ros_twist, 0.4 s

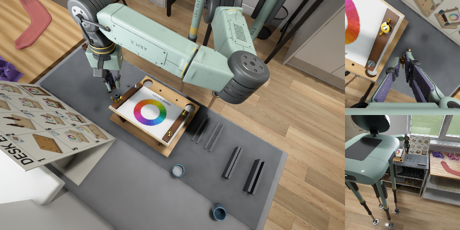R 655 -161 895, 14 0 -99, 54 -84 8, 11. Base. Camera 808 169 1375, -34 -18 -92, -57 82 5

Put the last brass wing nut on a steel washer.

twist: {linear: {x: -0.131, y: 0.116, z: 0.119}, angular: {x: 0.02, y: -0.27, z: -0.01}}
gripper: {position: 0.000}
cmd_vel: {linear: {x: 0.000, y: 0.000}, angular: {z: 0.000}}
